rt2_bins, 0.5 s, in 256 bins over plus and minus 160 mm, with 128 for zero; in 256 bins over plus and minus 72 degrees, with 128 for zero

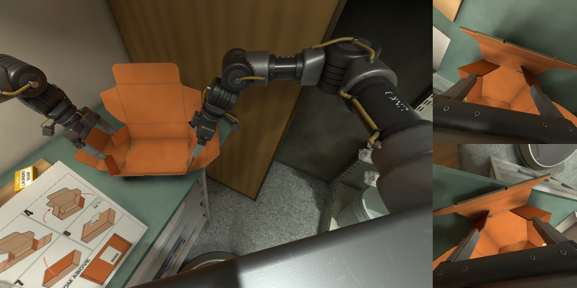R 532 -43 872, 3 43 -90, -97 24 8, 108. L 596 257 873, -14 -41 -90, 98 -16 -8, 107. Base. Camera 121 -19 1387, 59 -14 -80, -23 -97 0

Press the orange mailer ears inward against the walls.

0 131 133 126 128 128 129 44 129 122 125 129 128 128 44 128 128 128
